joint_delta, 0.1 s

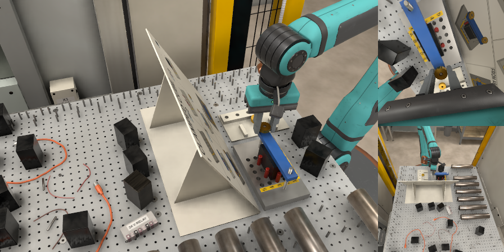R joints 3 -28 124 0 84 113, 374 -17 99, 0 0 -100, 90 -44 0, 29. Base. Camera 857 377 726, -38 -58 -72, -83 55 0

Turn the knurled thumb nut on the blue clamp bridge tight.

R502501498501505858471 B500500500
